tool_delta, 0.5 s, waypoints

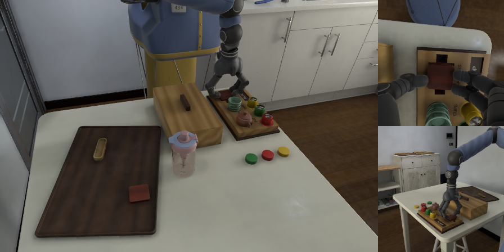R 170 594 956, 6 99 10, 95 -9 31, 45, tips 0 -36 160, 15 32 160, -15 32 160. Camera 636, 2 62 78, 100 -3 0

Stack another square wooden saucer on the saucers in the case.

R501501506510490500485t500505498i500497499m500497499
